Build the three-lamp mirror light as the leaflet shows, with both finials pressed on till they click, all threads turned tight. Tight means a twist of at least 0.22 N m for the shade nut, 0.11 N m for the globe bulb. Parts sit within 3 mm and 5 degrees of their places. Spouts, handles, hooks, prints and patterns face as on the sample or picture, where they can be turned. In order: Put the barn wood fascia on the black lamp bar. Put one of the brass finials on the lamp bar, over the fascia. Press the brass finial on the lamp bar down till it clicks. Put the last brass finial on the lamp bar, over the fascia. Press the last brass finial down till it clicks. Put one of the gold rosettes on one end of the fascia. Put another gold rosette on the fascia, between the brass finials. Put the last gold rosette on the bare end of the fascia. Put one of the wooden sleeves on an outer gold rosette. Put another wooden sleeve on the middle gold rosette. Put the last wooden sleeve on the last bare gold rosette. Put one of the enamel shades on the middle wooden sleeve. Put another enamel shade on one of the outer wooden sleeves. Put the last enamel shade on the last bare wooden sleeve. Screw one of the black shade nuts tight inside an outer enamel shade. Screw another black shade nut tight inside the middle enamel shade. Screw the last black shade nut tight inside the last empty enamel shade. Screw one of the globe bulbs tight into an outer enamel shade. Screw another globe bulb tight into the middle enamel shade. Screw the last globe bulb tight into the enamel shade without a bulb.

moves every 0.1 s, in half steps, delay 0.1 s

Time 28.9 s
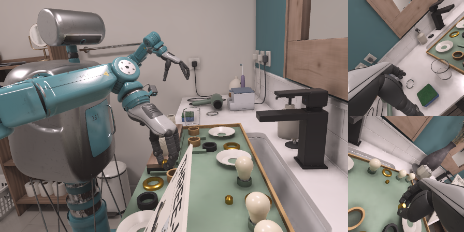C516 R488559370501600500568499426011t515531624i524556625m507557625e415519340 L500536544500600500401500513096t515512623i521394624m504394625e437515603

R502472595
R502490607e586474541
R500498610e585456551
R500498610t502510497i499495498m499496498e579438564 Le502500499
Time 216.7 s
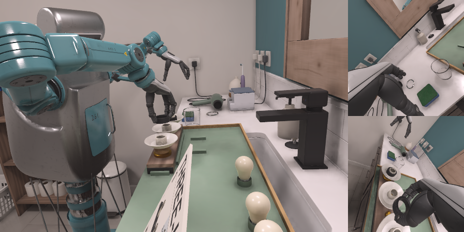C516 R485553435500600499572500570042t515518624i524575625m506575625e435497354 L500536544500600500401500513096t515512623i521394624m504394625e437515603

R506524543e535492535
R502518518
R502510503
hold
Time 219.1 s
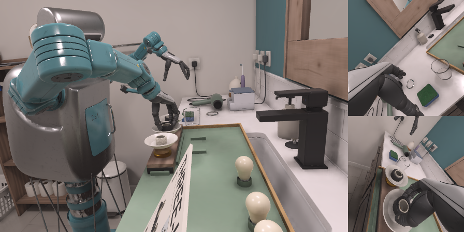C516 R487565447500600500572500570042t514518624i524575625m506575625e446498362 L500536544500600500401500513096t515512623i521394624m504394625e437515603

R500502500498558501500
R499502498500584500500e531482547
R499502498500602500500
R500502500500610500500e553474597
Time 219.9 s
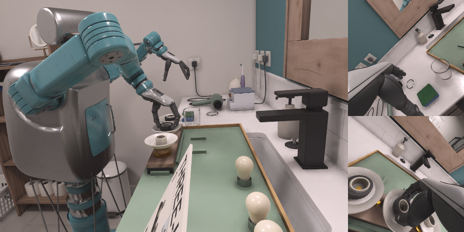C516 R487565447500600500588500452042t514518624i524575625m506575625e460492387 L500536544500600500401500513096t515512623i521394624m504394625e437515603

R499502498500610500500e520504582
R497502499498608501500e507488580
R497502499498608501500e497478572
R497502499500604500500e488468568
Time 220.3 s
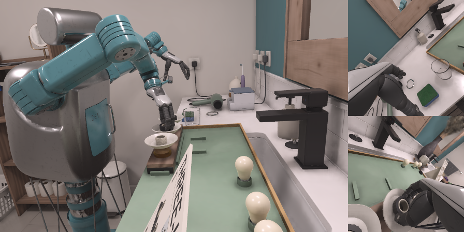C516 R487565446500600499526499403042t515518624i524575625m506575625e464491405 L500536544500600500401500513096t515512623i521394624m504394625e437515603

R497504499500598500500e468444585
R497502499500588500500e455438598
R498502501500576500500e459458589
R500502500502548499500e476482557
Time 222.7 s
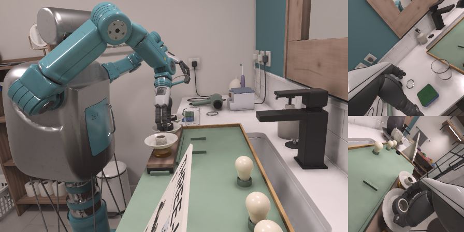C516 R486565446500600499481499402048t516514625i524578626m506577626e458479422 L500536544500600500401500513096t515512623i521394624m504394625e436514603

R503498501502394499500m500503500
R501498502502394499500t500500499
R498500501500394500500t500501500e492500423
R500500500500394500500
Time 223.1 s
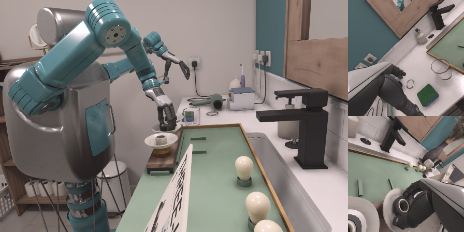C516 R487565446500600500554500416057t515510625i524583626m506583626e458480408 L500536544500600500401500513096t515512623i521394624m504394625e437515603

R502502499500392500500
R502500499500392500500
R500500500501394502500e464518395
R500500500501394502500
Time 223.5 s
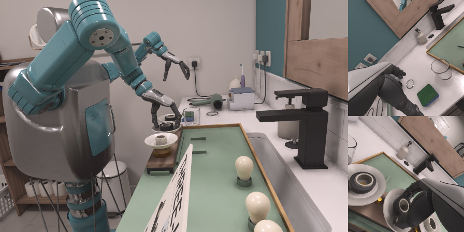C516 R487565447500600499598500480056t515511625i524583626m506583626e455483387 L500536544500600500401500513096t515512623i521394624m504394625e436514603

R502500499500398500500e459522415
R501500497500404500500
R501500497500416500500
R502500499502428499500
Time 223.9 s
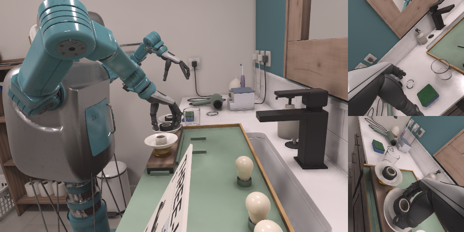C516 R486565446499600499585501552056t515511625i524583626m506583626e447487370 L500536544500600500401500513096t515512623i521394624m504394625e436514603

R503498501502434499500
R504498502500434500500e511560472
R503500501500430500500e520598464
R501502497500426500500e525610475
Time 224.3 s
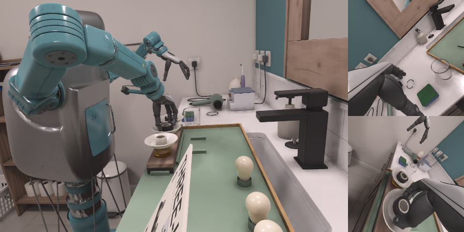C516 R487565447500600500549500587056t515511625i524583626m506583626e446493364 L500536544500600500401500513096t515512623i521394624m504394625e436514603

R499502498500418500500e534598502
R500502500500406500500
R501500502500396500500
R499500503500392500500e554524568
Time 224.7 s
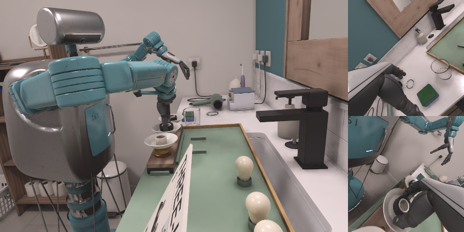C516 R487565446500600500492500600056t515511625i524583626m506583626e453513364 L500536544500600500401500513096t515512623i521394624m504394625e437515603

R498500501500390500500
R500500500499390498500
R500502500499392498500e545496592
R500502500499392498500e534482589
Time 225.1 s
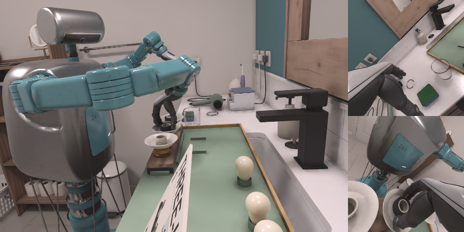C516 R487565446499600501423499564056t515511625i524583626m506583626e464518379 L500536544500600500401500513096t515512623i521394624m504394625e436514603

R500500500497392499500
R500500500496392498500e518468583
R500502500498392497500e508442575
R502500499499392498500e499440559
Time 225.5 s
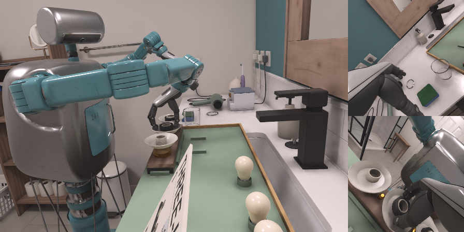C516 R486565447499600501401499490056t515511625i524583626m506583626e470514398 L500536544500600500401500513096t515512623i521394624m504394625e436514603

R502498499500400500500
R502500499500416500500e498480523
R500500500499442498500
R500500500499472498500
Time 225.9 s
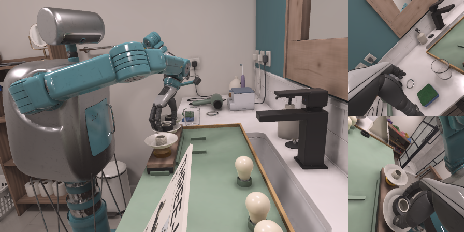C516 R487565446499600500432500427056t515511625i524583626m506583626e470506407 L500536544500600500401500513096t515512623i521394624m504394625e437515603

hold
R500500500
hold
R500500500500502500500t500504500i500495500m500494500
R500500500500506500500
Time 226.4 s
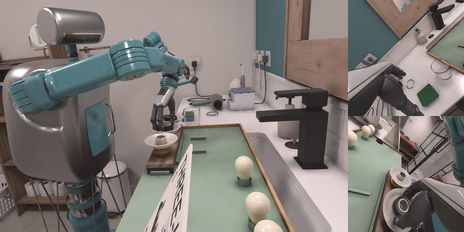C516 R487565446500600500441500419056t515511625i524583626m506583626e469505408 L500536544500600500401500513096t515512623i521394624m504394625e437515603

R500500500500512500500t500504500i500495500m500494500
R500500500500520500500t500504500i500495500m500494500
R500500500500536500500t500504500i500494500m500494500
R500500500500558500500t500499500i500498500m500499499e499504487
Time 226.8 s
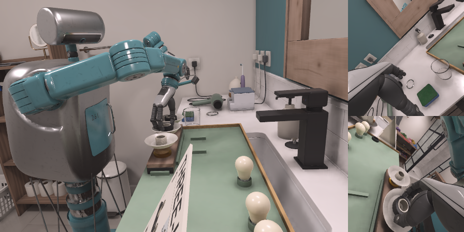C516 R487565446500600500435500424046t515515625i524577626m506576626e469506407 L500536544500600500401500513096t515512623i521394624m504394625e437515603

R500500500500580500500t501508499i499497499m500496498
R500500500500596500500t501517497i499493499m500492497
R500502500502604499500t502524495i498490498m500488496e494508445
R500500500500606500500
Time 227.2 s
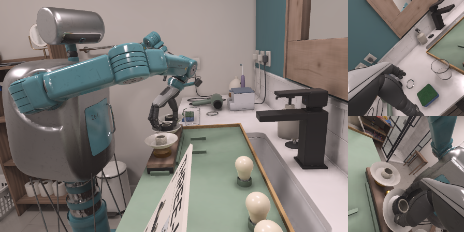C516 R487565446500600499405500469044t515516625i524575625m506575625e469508402 L500536544500600500401500513096t515512623i521394624m504394625e436514603

R500500500500608500500t502523495i499488498m499486497e479494424
R500500500500608500500
R500500500500608500500e460484412
R502500499500608500500
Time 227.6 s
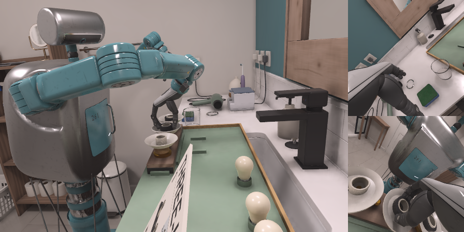C516 R487565447500600499411501546042t515517624i525574625m506574626e465507386 L500536544500600500401500513096t515512623i521394624m504394625e437515603

R501500497500608500500e446470420
R501500497502608499500
R499500498501606497500e443442453
R499500498499606498500
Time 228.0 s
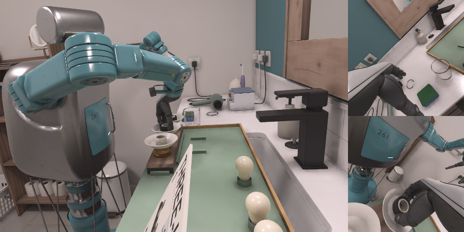C516 R487565447500600500471500596042t515517624i525574626m506574626e455501370 L500536544500600500401500513096t515512623i521394624m504394625e436514603

R500500500500592500500e452402511
R499498498500560500500
R499498498500534500500
R499500498500524500500
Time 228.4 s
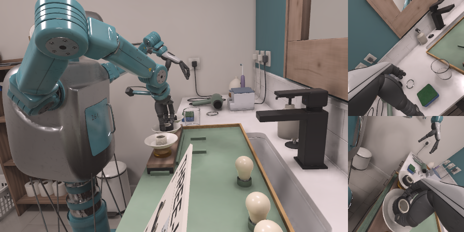C516 R487565447500600500534500594042t514517624i525574626m506574626e445484370 L500536544500600500401500513096t515512623i521394624m504394625e436514603

R499500498499522498500
R500500500497522499500
R499500498497522499500
R499498498498522501500e487462541
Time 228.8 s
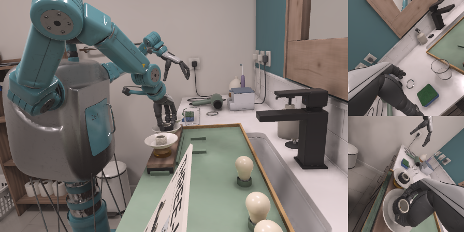C516 R487565447500600500550500586042t514517624i525574626m506574626e443474378 L500536544500600500401500513096t515512623i521394624m504394625e436514603

R499500498498522501500e491480524
R498500497498524501500t504523495i498489498e494488513
R497500499498528501500
R497500499500530500500
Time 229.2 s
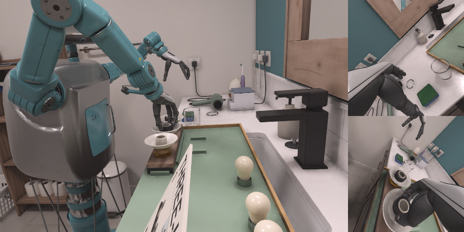C516 R487565447499600500564500577042t515518624i525574626m506575626e441469384 L500536544500600500401500513096t515512623i521394624m504394625e437515603

R497500499499532498500
R499500498499532498500
R499500498500532500500
R497498499500530500500
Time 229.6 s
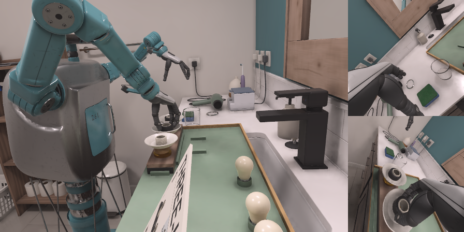C516 R487565446500600500580500560042t515518624i524574626m506575626e442473379 L500536544500600500401500513096t515512623i521394624m504394625e436514603

R498500501498542501500
R498500501498572501500e529510529
R498500501497596499500
R499500498499606498500e534490589
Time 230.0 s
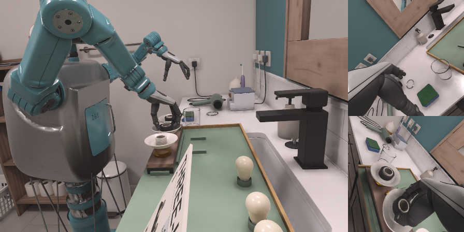C516 R487565446499600500596501529042t516518624i524574626m505575626e446475381 L500536544500600500401500513096t515512623i521394624m504394625e436514603

R500498500499610498500e541508585
R498498501500610500500e558550560
R498498501498608501500e559560553
R498498501498608501500t501522495i498488497
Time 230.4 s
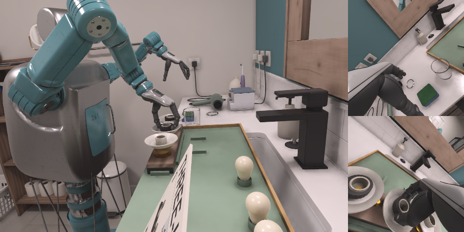C516 R487565446500600500588500452042t516517624i524574626m506575626e455479397 L500536544500600500401500513096t515512623i521394624m504394625e437515603

R498498501498608501500
R498498501500608500500
R498498501500606500500e516524544
R498500501498602501500e495490560
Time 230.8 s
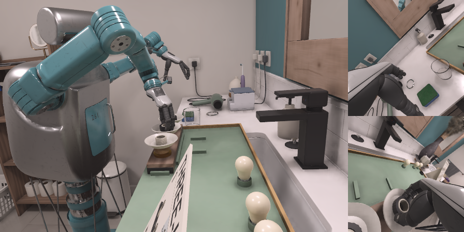C516 R487565446500600500527500404042t516517624i524574625m506574626e462486409 L500536544500600500401500513096t515512623i521394624m504394625e436514603

R497500499498596501500e466450587
R498498501499582498500e457448590
R498498501501564497500e467470572
R501498502502536499500
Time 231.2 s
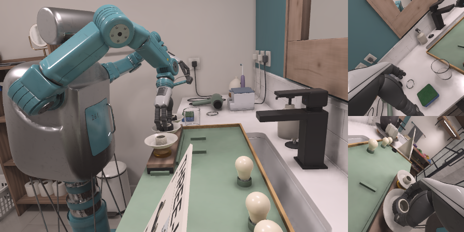C516 R487565446500600499459499409042t516517624i524574625m506574626e458480425 L500536544500600500401500513096t515512623i521394624m504394625e437514603

Re494496513
hold
hold
R498498501500496500500t501516497i499492498m501491497
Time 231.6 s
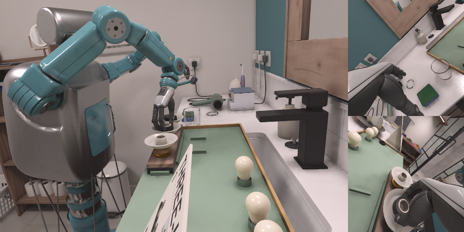C516 R487565446500600500445500416042t515517624i524574625m505574626e455479430 L500536544500600500401500513096t515512623i521394624m504394625e437514603

R498498501500490500500t500505500i500498500m500497500e502500492
R498498501501480502500t500499500i500501500m500501500e504500483
R500498500501468502500t499499500i500501500e505500478
R500498500500450500500t499498500i500501500m500502500e509502469
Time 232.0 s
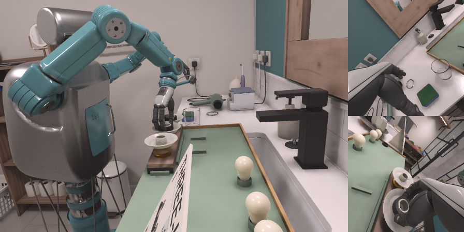C516 R487565446500600500451500413045t516516625i525575625m506575626e456479428 L500536544500600500401500513096t515512623i521394624m504394625e437515603

R498500501500432500500t499498500i500502500m500502500e513506452
R498502501500412500500t500495500i500506500m500507500e519516432
R500500500500400500500t500496500i499507500m500506499e518518426
R503500501500394500500t500498500i499504500m501504499
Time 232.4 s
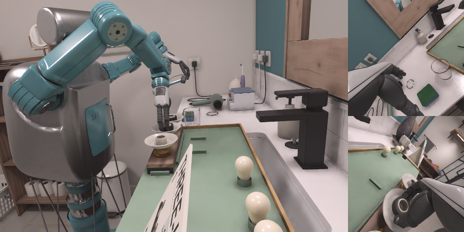C516 R486565446500600500498500400051t515513625i524579625m506579626e459480418 L500536544500600500401500513096t515512623i521394624m504394625e436515603

R503498501500394500500
R500500500500394500500e491500421
R500500500502394499500
R502502499502394499500
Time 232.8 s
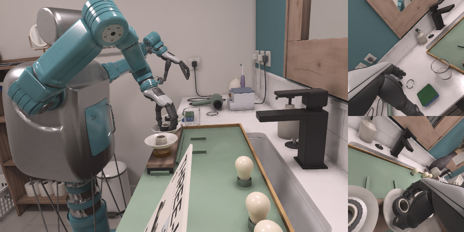C516 R487565447500600499569500428057t515510625i524583625m506583625e458480403 L500536545500600500401500513096t515512623i521394624m504394625e436515603

R500498500500392500500
R500498500500392500500e464518393
R501500497500394500500t500501500
R501500497500400500500e459524415
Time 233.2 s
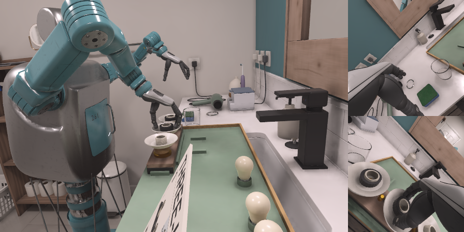C516 R487565447500600500600500499057t515510625i524583625m507583625e453483382 L500536544500600500401500513096t515512623i521394624m504394625e436515603

R499502498501406502500
R500500500501416502500
R503500501500428500500
R504498500500434500500
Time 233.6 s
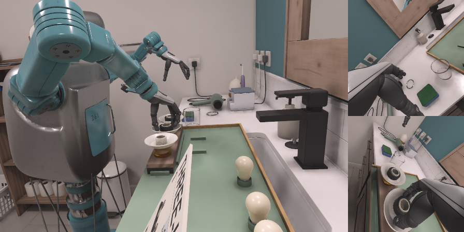C516 R486565446499600500578501563057t515511625i524583625m507583625e445488368 L500536544500600500401500513096t515512623i521394624m504394625e437515603

R503500501502436499500e507552472
R503500501502432499500
R501502497500428500500
R500500500499422498500
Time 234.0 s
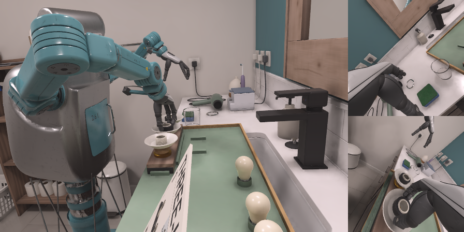C516 R487565446500600500540500592057t515511625i524583625m507583625e446497363 L500536544500600500401500513096t515512623i521394624m504394625e437515603

R498500501499408498500
R498500501500396500500
R500502500501392502500e555536562
R500502500500392500500
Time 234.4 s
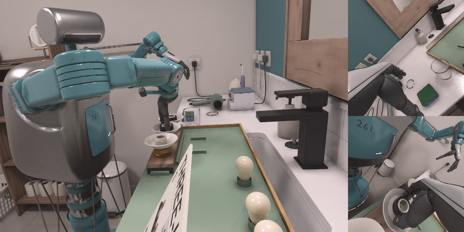C516 R487565446500600500476500597057t515511625i524583625m507583625e455511367 L500536544500600500401500513096t515512623i521394624m504394625e437515603

R499500503499392498500
R498500501499392498500e546506589
R502502499497392499500
R502502499497392499500e530494590
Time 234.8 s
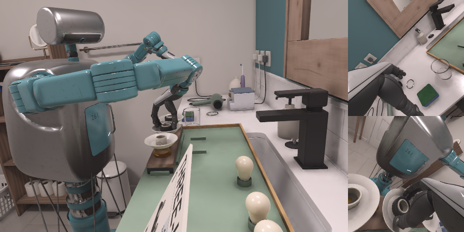C516 R486565447500600501414499551057t515511625i524583625m507583625e465515383 L500536544500600500401500513096t515512623i521394624m504394625e436514603

R500500500499392498500e520480582
R500500500498392497500e510460574
R500500500498392497500e505456565
R502500499499398498500e500460549
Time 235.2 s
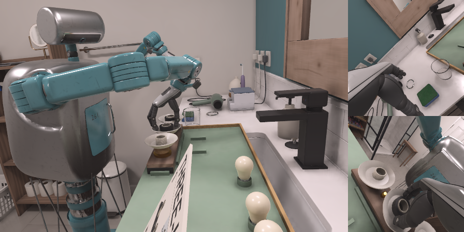C516 R486565447499600501403500475057t515511625i524583625m507583625e470511400 L500536544500600500401500513096t515512623i521394624m504394625e436514603

R502500499499416498500e496464531
R500500500500440500500
R500500500500468500500
hold
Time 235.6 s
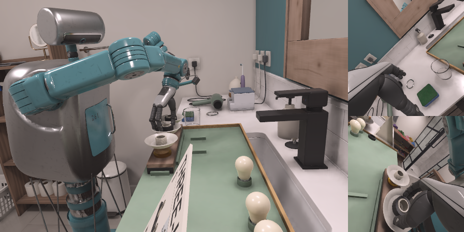C516 R487565446500600500436500423057t515511625i524583625m507583625e469504408 L500536544500600500401500513096t515512623i521394624m504394625e437515603

R500500500
hold
R500500500500502500500t500504500i500496500m500495500
R500500500500506500500i500495500
R500500500500512500500t500505500i500495500m500495500
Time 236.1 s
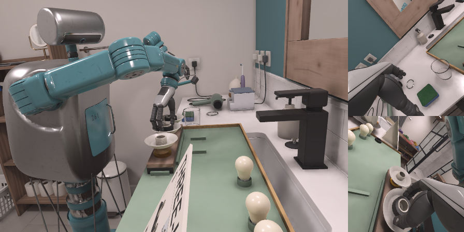C516 R487565447500600500440500420055t515512625i524582625m507582625e469504408 L500536544500600500401500513096t515512623i521394624m504394625e437515603

R500500500500520500500t500504500i500495500m500495500e499498498
R500500500500534500500t500504500i500495500m500495500
R500500500500556500500t500499500i501500500m500498500
R500500500500578500500t501507499i500497499m500497499e500508477
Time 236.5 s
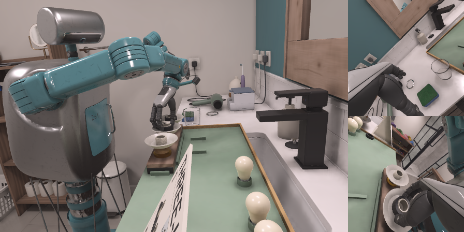C516 R487565447500600500428500431046t514516625i524576626m507576626e469504407 L500536544500600500401500513096t515512623i521394624m504394625e436514603

R502500499500594500500t502516497i499493499m500494498
R502500499500604500500t503524495i498489498m499490497e492504446
R499500498500606500500t503522495
R499500498500606500500t503523495i499487498m500488497e478492422
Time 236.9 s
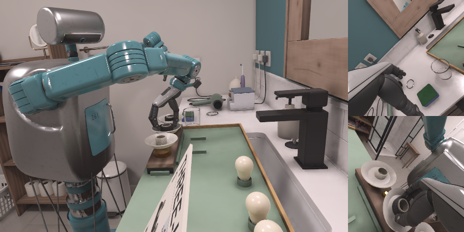C516 R487565447500600500401500489043t514518624i524576625m506575625e469506400 L500536544500600500401500513096t515512623i521394624m504394625e436515603

R499498498500608500500
R499498498500608500500m500488497e465502409
R499500498502608499500
R499500498502608499500e448482415
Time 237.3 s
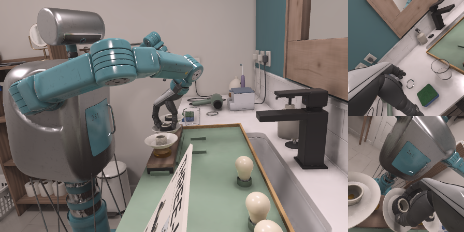C516 R487565447500600499422500563042t514517624i524575625m507575625e463505382 L500536544500600500401500513096t515512623i521394624m504394625e437515603

R499498498500606500500
R499498498500606500500e442442451
R497498499501608497500
R497498499501594497500
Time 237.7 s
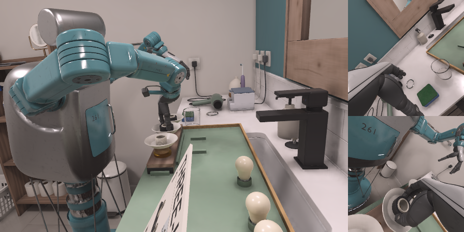C516 R487565447499600499490501600042t514518624i524575625m506575625e452499368 L500536544500600500401500513096t515512623i521394624m504394625e437515603

R497498499502562499500e467416527
R498498501500536500500
R497498502499524498500
R497498499499522498500
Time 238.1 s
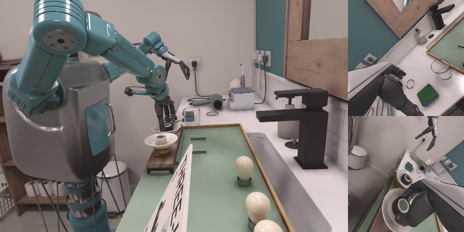C516 R487565446499600500540500592042t514517624i524575625m506575625e445482372 L500536544500600500401500513096t515512623i521394624m504394625e436514603

R498498501498524501500
R497498499498524501500e485452552
R497498499499524498500e486464539
R497498499499522498500t505523495e490478525
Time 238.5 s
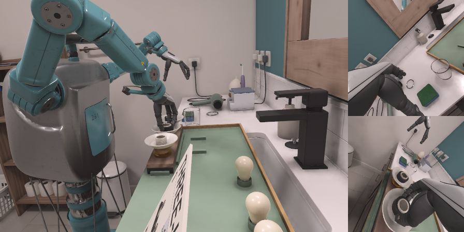C516 R487565446499600500555500583042t514517624i524575626m506575625e442471381 L500536544500600500401500513096t515512623i521394624m504394625e436514603

R496500500498526501500e495490510
R496500500498532501500
R496498500500536500500
R497498502500538500500
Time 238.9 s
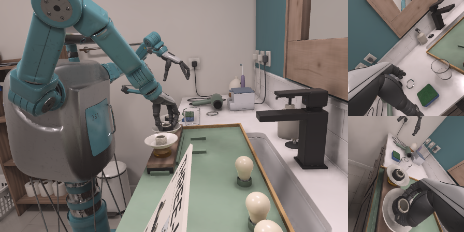C516 R487565446499600499571501571042t515518624i524575626m506575626e441470383 L500536544500600500401500513096t515512623i521394624m504394625e437515603

R497498502499540498500
R497498502499542498500e516518495
R498498501500564500500e529522508
R498498501500590500500
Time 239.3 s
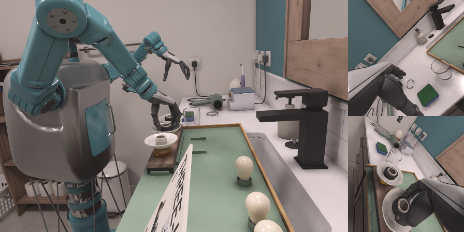C516 R487565446500600500588500547042t515518624i524575626m506575626e444475379 L500536544500600500401500513096t515512623i521394624m504394625e437515603

R497498502499604498500
R499498503497608499500
R499498503500608500500e548526578
R499498503500608500500
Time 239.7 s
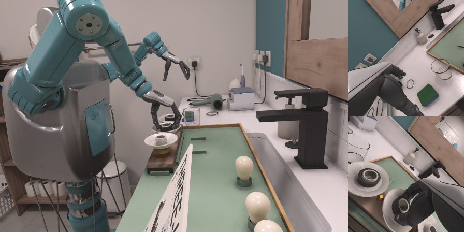C516 R487565446500600500597500478042t515517624i524575626m506574625e452476392 L500536544500600500401500513096t515512623i521394624m504394625e436514603

R499498503498608501500
R499498503497608499500
R501498502497608499500
R501498502500606500500
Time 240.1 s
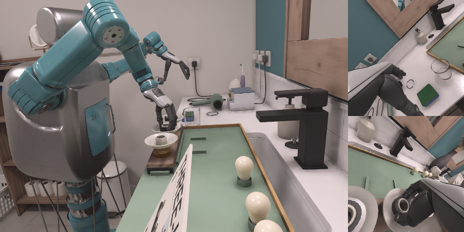C516 R487565446500600500552500415042t515517624i524575626m506574625e459481407 L500536544500600500401500513096t515512623i521394624m504394625e436514603

R501498502500604500500
R500498500498600501500e488484564
R500498500498588501500e461452590
R500496500500574500500e461460585
